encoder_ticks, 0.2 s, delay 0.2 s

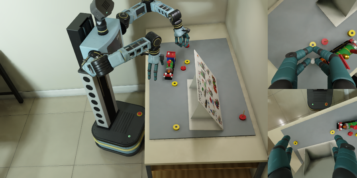R joints 136 35 -114 100 -53 89 147, 433 -130 1075, 0 0 -100, 0 100 0, 112, tips 19 -66 131, 19 66 131, -19 66 131, -19 -66 131. L joints 74 75 -68 116 -97 79 -74, 488 296 940, 32 -13 -94, -40 -91 -1, 0, tips 19 8 130, 19 -6 130, -19 -12 131, -19 14 131. Torso joints 632. Base. Camera 890 -1253 2213, -34 60 -72, 92 36 -13
3595,2447,747,3188,1440,3062,3717,112,19,-66,131,19,66,131,-19,66,131,-19,-66,131,2892,2903,1280,3364,948,2944,1205,0,19,8,130,19,-6,130,-19,-12,131,-19,14,131,632,0,0,2048

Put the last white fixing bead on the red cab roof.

3595,2447,747,3187,1439,3062,3717,112,19,-66,131,19,66,131,-19,66,131,-19,-66,131,2923,2878,1238,3490,959,2939,1235,0,19,6,130,19,-3,129,-19,-7,129,-19,8,129,632,0,0,2048
